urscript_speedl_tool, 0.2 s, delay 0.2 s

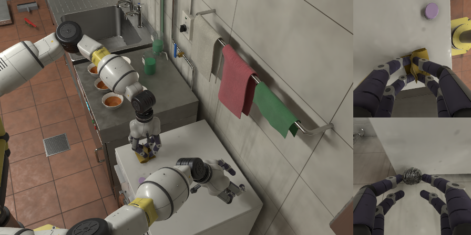R 300 1283 779, 62 74 27, -40 0 92, 57, tips 30 -41 235, 29 42 235, -29 39 234, -29 -39 234. L -105 1381 1031, 2 100 -6, -97 0 -22, 0, tips 30 12 236, 29 -13 236, -29 0 232, -29 25 233. Camera 2262, 3 74 68, 100 -4 0

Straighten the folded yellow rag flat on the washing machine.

speedl(in_tool([0.000, 0.001, 0.000, 0.00, 0.00, 0.00]), a=5) # right
rq_move(203) # right
set_thumb([0.000, 0.000, 0.000]) # right
set_index([0.000, 0.000, 0.000]) # right
set_middle([0.000, 0.000, 0.000]) # right
set_ring([0.000, 0.000, 0.000]) # right
speedl(in_tool([0.000, -0.006, -0.003, -0.01, -0.03, -0.09]), a=5) # left
rq_move(255) # left
set_thumb([0.001, 0.111, 0.044]) # left
set_index([0.000, -0.133, 0.060]) # left
set_middle([0.000, -0.137, 0.060]) # left
set_ring([0.000, 0.084, 0.039]) # left
